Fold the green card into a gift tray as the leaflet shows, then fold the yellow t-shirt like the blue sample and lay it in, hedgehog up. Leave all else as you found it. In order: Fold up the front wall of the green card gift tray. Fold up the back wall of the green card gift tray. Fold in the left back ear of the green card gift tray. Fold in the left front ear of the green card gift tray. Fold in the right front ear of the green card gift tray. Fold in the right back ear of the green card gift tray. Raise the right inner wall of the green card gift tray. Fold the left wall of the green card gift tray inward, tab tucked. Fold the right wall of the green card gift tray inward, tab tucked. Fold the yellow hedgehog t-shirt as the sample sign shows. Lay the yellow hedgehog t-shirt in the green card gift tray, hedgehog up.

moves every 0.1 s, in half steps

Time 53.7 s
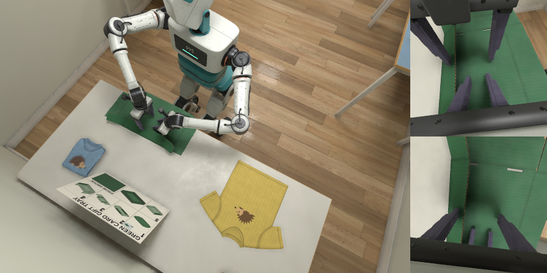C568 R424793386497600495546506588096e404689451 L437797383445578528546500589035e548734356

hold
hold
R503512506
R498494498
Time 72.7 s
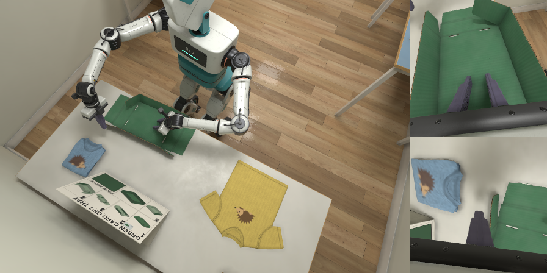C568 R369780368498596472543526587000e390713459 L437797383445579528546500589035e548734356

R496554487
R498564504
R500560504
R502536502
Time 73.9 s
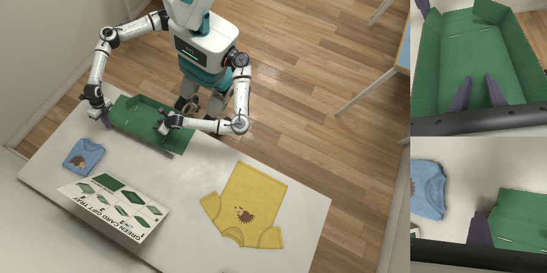C568 R370793378497596473542526587000e384717469 L437797383445579528546500589035e548734356

R524504547507500495500
R529502540507498495500
R534500533507498495500
R539500523507498495500
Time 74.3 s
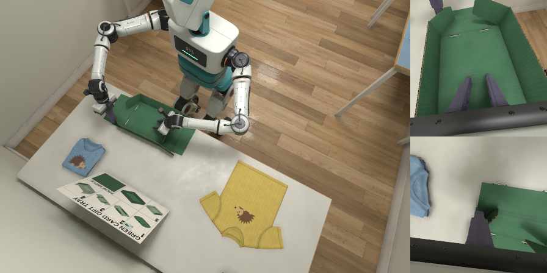C568 R376794387500597477543521588000e381716476 L437797383445579528546500589035e548734356

R540500515507500495500
R543500507507500493500
R544500500507498495500
R545502492505498495500
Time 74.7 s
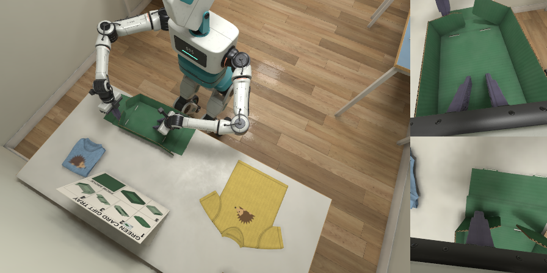C568 R385793389504598481543515589000e381715475 L437797383445579528546500589035e548734356

R544502485505500495500
R541500479507500495500
R535500474507498495500
R531500476505498495500
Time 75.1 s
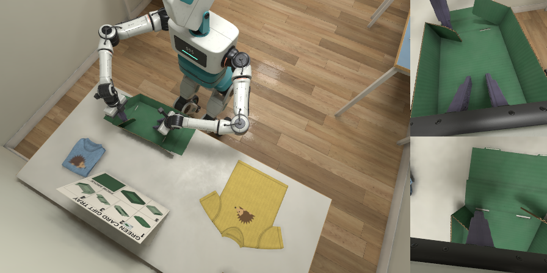C568 R394793384508599486543509590000e384716468 L437797383445579528546500589035e548734356

R525502479505500495500
R514502486
hold
hold
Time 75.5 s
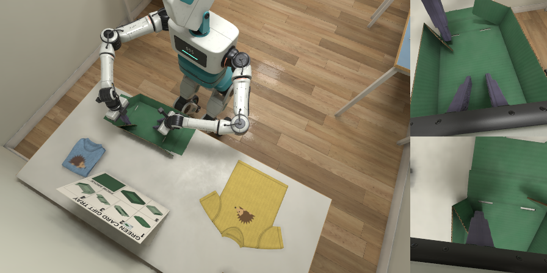C568 R397794382510599488543506590000e387716464 L437797383445579528546500589035e548734356

hold
hold
hold
R498502500
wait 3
R480502516498500502500
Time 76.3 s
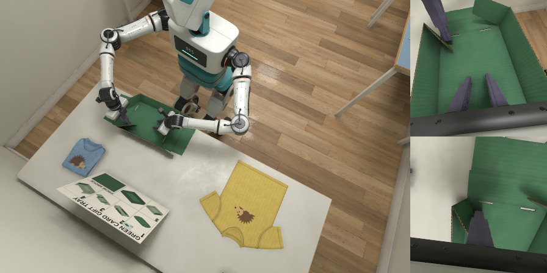C568 R397794382510599488543507590000e387716464 L437797383445579528546500589035e548734356

R462502531e479494540
R449500534e481494540
R448496528e486498529
R449478518500500500500e491490521
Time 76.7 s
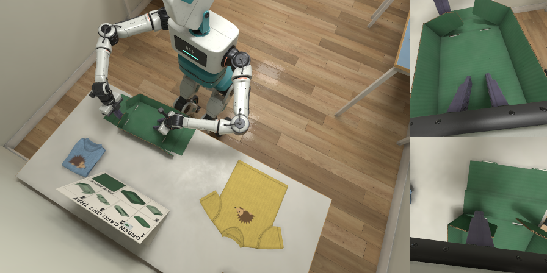C568 R386793389509599487543508590000e383716471 L437797383445579528546500589035e548733356

R458452511498500500514
R486436516494498497508
R513428528491498495512
R530434536489498495500
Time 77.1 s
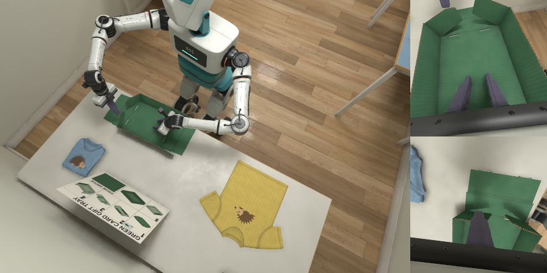C568 R385779394512597481542512590004e380711479 L437797383445579528546500589035e548734356

R540446535487496492518
R556472537485496490500
R571494541483496490506
R577504542483496490500
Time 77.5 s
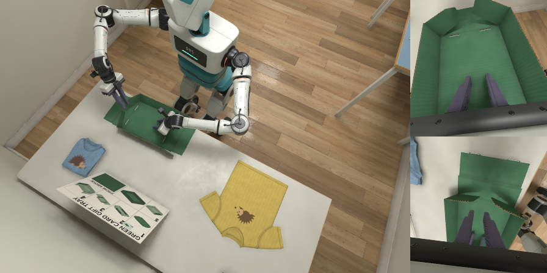C568 R398773402518594470541521589024e377710495 L437797383445579528546500589035e548734356

R577504542485494490506
R580504540485494490500
R578506540483496490504
R575510542483496490500
